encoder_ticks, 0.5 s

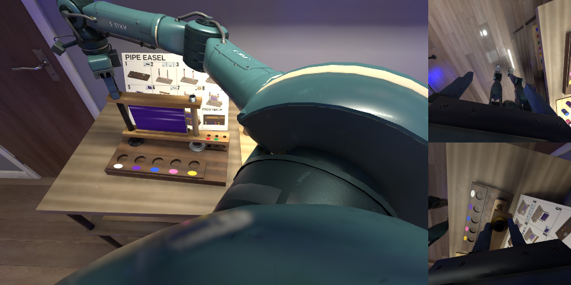R joints 87 35 -77 54 -99 98 141, 605 -312 255, 1 1 -100, 85 -53 0, 34. L joints 105 49 -85 118 -74 99 -109, 376 180 337, 0 0 -100, 0 -100 0, 110. Torso joints 497. Base. Head -56 48. Camera 73 -65 582, 37 -55 -74, -83 -56 0
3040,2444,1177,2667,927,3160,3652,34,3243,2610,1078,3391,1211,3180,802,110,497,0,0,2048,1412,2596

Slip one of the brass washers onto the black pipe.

3038,2445,1177,2669,927,3159,3653,48,3243,2610,1079,3391,1211,3180,802,110,497,0,0,2048,1412,2596
